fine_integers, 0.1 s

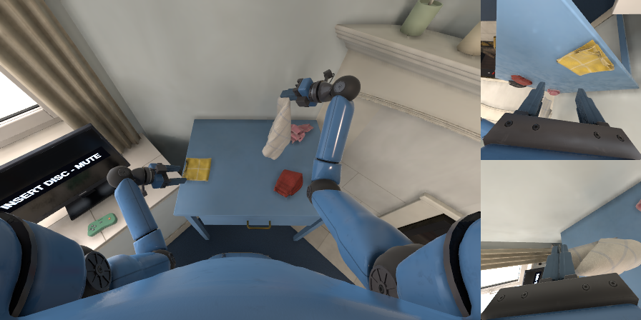R 698 -176 552, 60 60 -53, 0 -66 -75, 5. L 479 265 308, 40 -65 -65, 85 53 0, 60. Base. Head 0 56. Camera 101 0 987, 56 0 -83, 0 -100 0
69791,-17562,55217,-21987,3335,-7393,485,47858,26457,30760,11308,20399,-5283,6020,0,0,0,-1,9812

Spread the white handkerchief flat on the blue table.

69788,-17558,55211,-21988,3338,-7386,47,47833,26454,30782,11306,20400,-5281,6020,-13,-11,-3,0,9818
